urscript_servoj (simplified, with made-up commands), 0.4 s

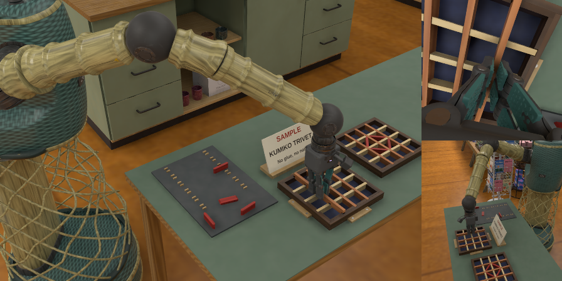R joints 118 17 14 65 -26 -56 58, 949 -345 42, 2 -1 -100, -79 -62 -1, 7. Torso joints 621. Base. Camera 747 -1397 982, -7 80 -59, 100 7 -3
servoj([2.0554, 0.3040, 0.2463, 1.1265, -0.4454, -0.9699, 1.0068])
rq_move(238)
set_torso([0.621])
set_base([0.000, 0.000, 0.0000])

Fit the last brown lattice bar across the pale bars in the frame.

servoj([2.0401, 0.3183, 0.2739, 1.1286, -0.4639, -0.9754, 1.0173])
rq_move(255)
set_base([0.000, 0.000, -0.0003])
